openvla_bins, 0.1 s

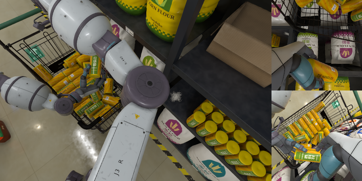R -241 -202 667, 61 46 65, -67 -14 73, 80, tips 22 8 154, 30 108 154, 6 108 154. L -229 -116 788, 26 -96 0, -64 -18 -74, 51, tips 22 -21 153, 30 -92 154, 6 -92 154. Base. Camera 1675, 2 -46 -89

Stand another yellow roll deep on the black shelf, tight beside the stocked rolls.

127 130 136 125 126 126 171 128 128 128 128 128 128 128 128 128 132 129 124 138 126 129 78 128 128 128 128 128 128 128 128 128 128 128 128
